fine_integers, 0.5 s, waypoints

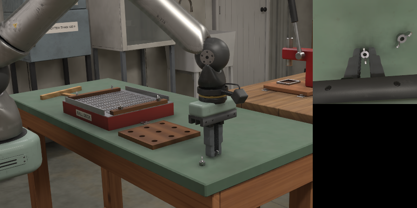R 406 -435 14, 0 0 -100, -100 -3 0, 13. Base. Camera -276 -1129 369, 58 78 -24, 79 -61 -5
40639,-43471,1431,-22500,21918,-6,1300,0,0,0

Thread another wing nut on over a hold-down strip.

40589,-42621,5945,-23154,21221,7,38,0,1,-1
